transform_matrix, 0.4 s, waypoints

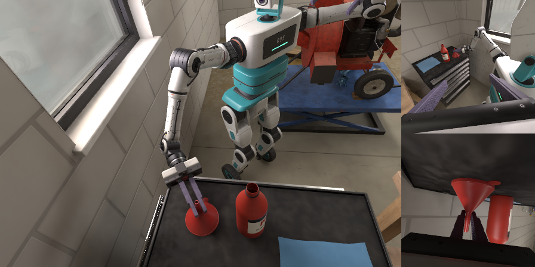R 490 -707 84, 96 -18 -20, 18 98 0, 18. L 304 59 417, -1 -83 -56, -100 -4 9, 128. Camera 786 -796 736, -62 31 -72, 56 81 -14
right matrix: -0.202 0.179 0.963 0.490 0.035 0.984 -0.175 -0.707 -0.979 -0.001 -0.205 0.084; gripper: 0.018
left matrix: 0.095 -0.995 -0.012 0.304 -0.556 -0.044 -0.830 0.059 0.826 0.086 -0.557 0.417; gripper: 0.128

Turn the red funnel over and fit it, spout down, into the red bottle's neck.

right matrix: -0.205 0.174 0.963 0.490 0.036 0.985 -0.170 -0.707 -0.978 0.000 -0.208 0.089; gripper: 0.000
